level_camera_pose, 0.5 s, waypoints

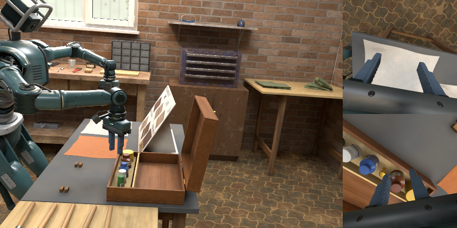R -179 487 1137, 0 100 0, -77 0 63, 36. L -338 478 1843, 1 100 0, 100 -1 3, 70. Base. Camera 1404, 2 28 96, 100 -7 0
R455622534500600500423500563036 L416620711501600500600499503070 B500500500

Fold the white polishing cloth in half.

R447622564500600500470500595039 L420628704501600500600499503040
